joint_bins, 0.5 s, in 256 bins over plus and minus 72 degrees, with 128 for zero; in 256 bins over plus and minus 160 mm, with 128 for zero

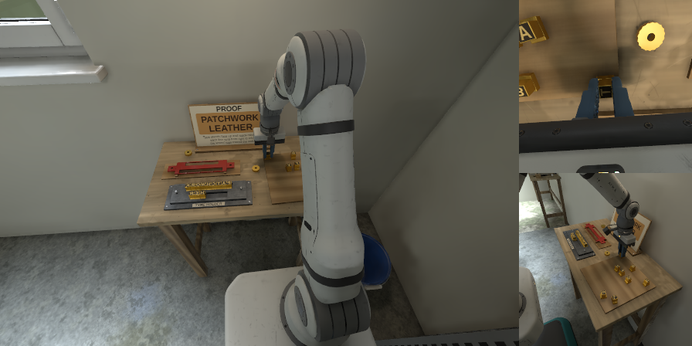R joints -4 31 103 0 46 4, 591 39 833, 1 0 -100, 0 100 0, 16. Torso joints 391. Camera 1 141 1419, 64 -7 -76, -11 -99 0

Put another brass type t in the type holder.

128 125 127 128 133 128 1 128
